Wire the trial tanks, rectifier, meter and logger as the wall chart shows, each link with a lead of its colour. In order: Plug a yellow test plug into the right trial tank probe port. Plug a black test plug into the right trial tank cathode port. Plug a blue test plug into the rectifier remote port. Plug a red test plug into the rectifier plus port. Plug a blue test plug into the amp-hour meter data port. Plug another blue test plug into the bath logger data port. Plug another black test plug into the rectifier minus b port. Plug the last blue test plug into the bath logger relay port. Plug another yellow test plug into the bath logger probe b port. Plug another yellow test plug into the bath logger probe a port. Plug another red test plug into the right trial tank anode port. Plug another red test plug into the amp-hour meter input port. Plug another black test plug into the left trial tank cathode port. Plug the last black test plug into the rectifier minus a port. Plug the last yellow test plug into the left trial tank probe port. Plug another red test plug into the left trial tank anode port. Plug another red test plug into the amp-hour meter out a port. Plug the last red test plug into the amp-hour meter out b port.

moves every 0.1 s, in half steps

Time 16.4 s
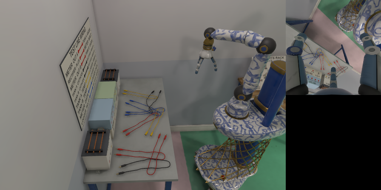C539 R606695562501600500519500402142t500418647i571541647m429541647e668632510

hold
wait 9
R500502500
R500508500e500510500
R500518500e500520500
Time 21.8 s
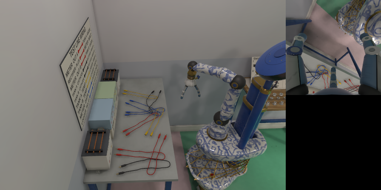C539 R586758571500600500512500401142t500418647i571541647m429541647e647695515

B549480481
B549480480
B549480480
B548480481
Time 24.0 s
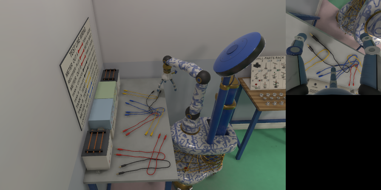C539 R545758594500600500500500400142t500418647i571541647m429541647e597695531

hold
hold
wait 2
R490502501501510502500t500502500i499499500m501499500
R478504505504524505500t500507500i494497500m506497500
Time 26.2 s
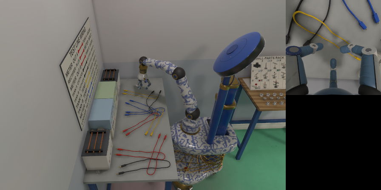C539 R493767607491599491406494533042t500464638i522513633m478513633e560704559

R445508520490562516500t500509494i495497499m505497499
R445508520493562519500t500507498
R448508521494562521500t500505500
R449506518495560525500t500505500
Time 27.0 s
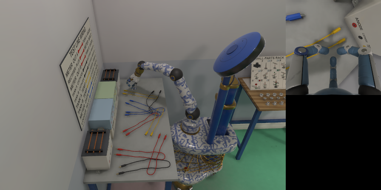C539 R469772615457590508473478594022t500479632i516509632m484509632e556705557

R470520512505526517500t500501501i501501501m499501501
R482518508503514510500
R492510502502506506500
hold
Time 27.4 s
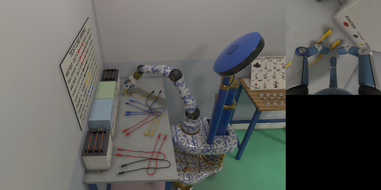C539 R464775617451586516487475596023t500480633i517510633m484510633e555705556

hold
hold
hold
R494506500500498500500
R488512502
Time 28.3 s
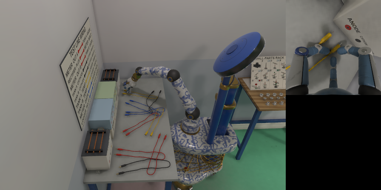C539 R460781618451586515485474595023t500480633i517510633m483510633e552708558

R498510507
R499504503
hold
hold
R500502500
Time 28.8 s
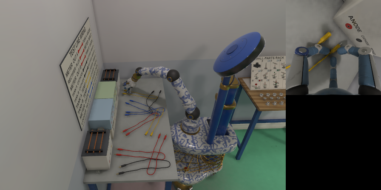C539 R460782619451586515485474595023t500480633i517510633m483510633e551708559

R501504502
R501506504
R501506504
R499506503
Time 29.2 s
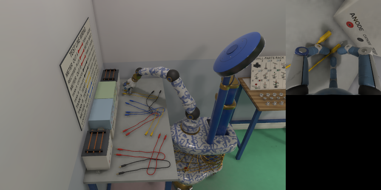C539 R460783620451586515485474595023t500480633i517510633m483510633e551709559

R499506503
R499506504
R501508504
R501508504
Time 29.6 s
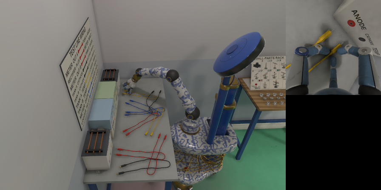C539 R460785620451586515485474595023t500480633i517510633m483510633e550709560

R499506504
R499506504
R500500500
hold
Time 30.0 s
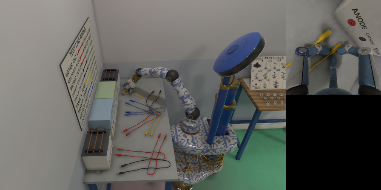C539 R460785621451586515485474595023t500481633i517510633m483510633e550709560

hold
hold
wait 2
Rt500501500i499499500m501499500
Rt500505500i496497500m504497500
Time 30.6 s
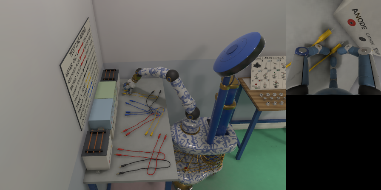C539 R460785621451586515485474595022t500481633i517510633m483510633e550709560

hold
Rt500505500i495497500m505497500
R500500500t500504500i495498500m505498500
Rt500504500i499500500m505498500
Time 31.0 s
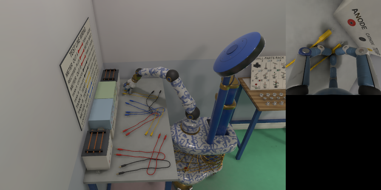C539 R460785621451586515485474595012t500486633i513507633m488507633e550709560

Rt500499500m505497500
Rm505497500
Rm505497500
Rt500503498i497498498m503498497
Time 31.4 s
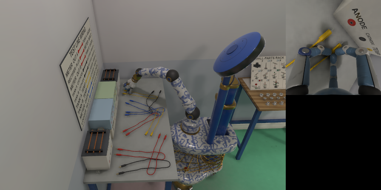C539 R460785621451586515485474595008t500486633i512507633m494504634e550709560

Rt500506497i495497496m504498495
R500502500i495497497
R500504500i495497497m504497495
R500504500t500505497m505495494
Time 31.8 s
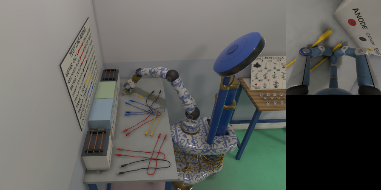C539 R460785621450585515485474595004t500488632i509505630m494505633e550709560

R500506500i495497498m506495494
Rt500506497m507494494
Ri496498499m507494494
R500502500t500506496i495498498m508494493
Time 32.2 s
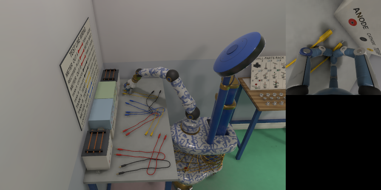C539 R460786621450585515485474595002t500489632i507504629m494505633e550709560

R498500501t500507496i494497498m509493492
R498496501i494497497m510493491
R500488500t500508495i493497497
R500480500t500505497i496498499m508494494
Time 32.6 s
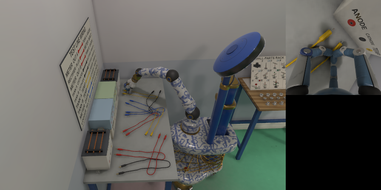C539 R460784621451586515485474595001t500490632i506503629m493505633e550709560

R500476500t500505497
R500474500t500506497
R500474500m509494493
R500480500
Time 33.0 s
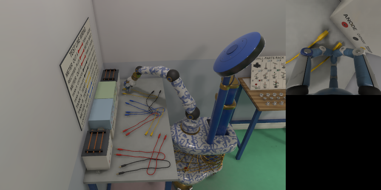C539 R460779621451586515485474595001t500490633i506503630m493505633e551709559

hold
hold
hold
hold
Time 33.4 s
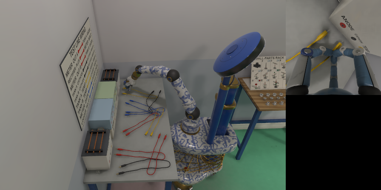C539 R460778621451586515485474595001t500490633i506503630m494506634e551708559

R501498502
R504486507500498500500t500508495i494497496m511492491
R510476518501494502500
R522476541502490508500i493497495
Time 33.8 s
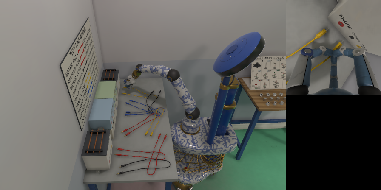C539 R461775623450585515483474595001t500491633i506503630m494506634e552708560

R531484564502484512500t500508494m512491490
R533496578502480512500
R525506578502480512500t500509494i492496495
R497518558501486510500t500510493i491496493m514490488
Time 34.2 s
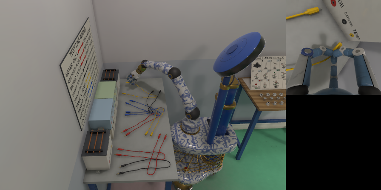C539 R467774638441580508472470591000t500491633i506503630m494506634e555711571

R470524533501492508500t500508494i493497495m512491490
R467520515501496504500t500509494i492496494m513491489
R477510505t500510493i491495493m514490488
R487504500t500509494i492496494m513491489
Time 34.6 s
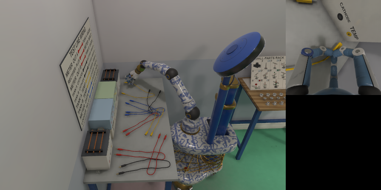C539 R461778643438579506469469590000t500491633i506503630m494506634e551717577

Ri493497495m512491490
hold
hold
hold
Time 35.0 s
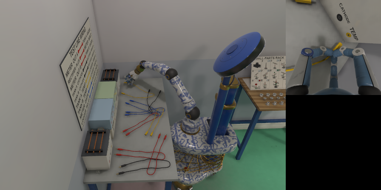C539 R460778642438578506470469590000t500491633i506503630m494506634e551717577

R491496499499502496500
R483494499499504490500
R481496500500506487500
R483496499500506487500
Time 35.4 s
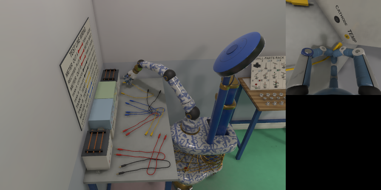C539 R458777642443582507470471591000t500491633i506503630m494506634e547720577

R483496499500504487500
R485496499501504489500
R487498500
R490500501
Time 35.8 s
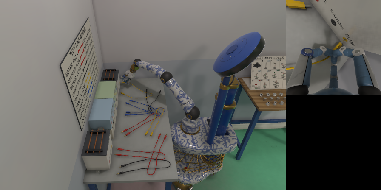C539 R455777642450586509471473592000t500491633i506503630m494506634e542725577

R492504502
R493506504
R494510506
R494510506
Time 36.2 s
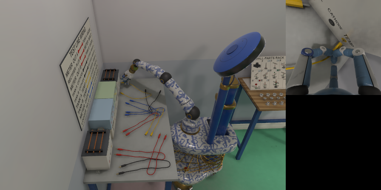C539 R453778643450586509471473592000t500491633i506503630m494506634e540727579

R492504502t500510493i491496494m514490488
R493500498t500511492i490495493m515489486
R495498497t500512491i489494492m516489485
hold
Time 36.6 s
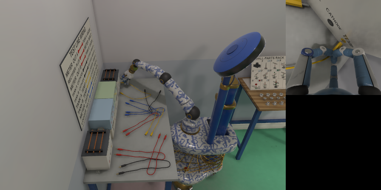C539 R453778644450586509471473592000t500491633i506502630m494506634e540727579

hold
hold
hold
hold
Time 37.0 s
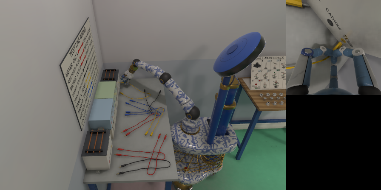C539 R453778644450586509471473592000t500491633i506502630m494506634e540727579

R495502497501500502500
R491502499502500508500
R489500499502500514500
R489500499503500516500
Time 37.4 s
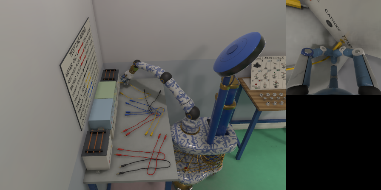C539 R452778644445583510473471592000t500491633i506502630m494506634e542725578

R487500498502500514500
R485500499501500510500
R480500498500500506500
R478500497501500504500
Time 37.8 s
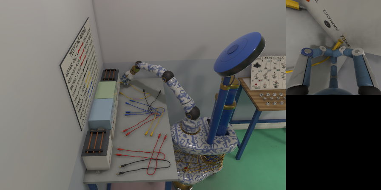C539 R451778644439579511475468591000t500490633i506502630m494505634e544723578

R478500497
hold
R485502499
hold
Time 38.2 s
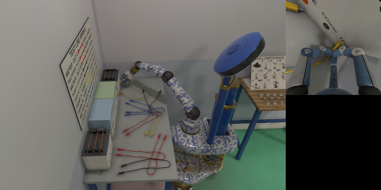C539 R450778644439578511475467591000t500490633i506502630m493505634e544723578

hold
R491502499t500511493i491496493m514490487
R495502497t500503496i498500497m505496493
R496502499t500495499i507505501m495502497
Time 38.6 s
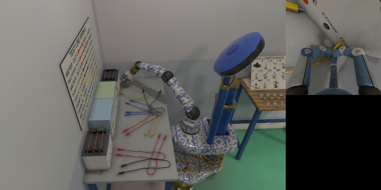C539 R450778643438578511475467591000t500490633i506502630m493505634e544723578

R500498500t500499500i504504503m497500499
R515488500t500493501i509506504m492503500
R533476498t500493501i510507503m492504501
R560460496500506500500i507504501
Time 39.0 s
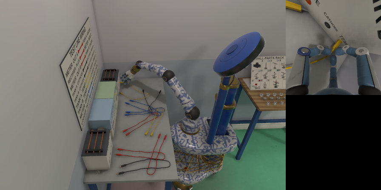C539 R453775643438578511475467591016t500483633i514508633m486508632e547720577

R582452488499514498500i503502500
R588464472499530496500
R582484461496546495500
R578494454496554495500
